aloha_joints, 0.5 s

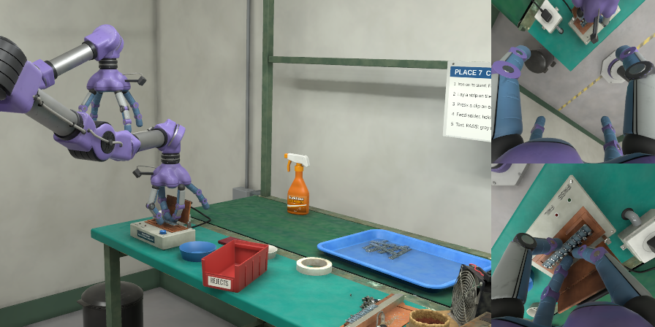R joints 54 -3 35 33 -108 60, 758 -225 69, 0 0 -100, 92 -39 0, 162, tips 0 -41 178, 12 -1 179, 0 140 161, -13 -2 180. L joints 73 -22 39 54 -149 147, 737 -9 358, 0 0 -100, -39 -92 0, 195, tips 0 110 179, 110 0 179, 0 -110 179, -110 0 179. Camera -902 -1278 616, 89 42 -19, 43 -90 1
[1.278, -0.389, 0.680, 0.945, -2.602, 2.564, 1.00, 0.000, 0.110, 0.179, 0.110, 0.000, 0.179, 0.000, -0.110, 0.179, -0.110, 0.000, 0.179, 0.940, -0.046, 0.619, 0.579, -1.891, 1.049, 0.83, 0.000, -0.041, 0.178, 0.012, -0.001, 0.179, 0.000, 0.140, 0.161, -0.013, -0.002, 0.180]

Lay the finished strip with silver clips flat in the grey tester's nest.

[1.278, -0.389, 0.679, 0.945, -2.602, 2.564, 1.00, 0.000, 0.110, 0.179, 0.110, 0.000, 0.179, 0.000, -0.110, 0.179, -0.110, 0.000, 0.179, 0.938, -0.047, 0.621, 0.578, -1.890, 1.049, 0.88, 0.000, -0.053, 0.180, 0.015, 0.003, 0.179, 0.000, 0.141, 0.161, -0.014, 0.003, 0.180]
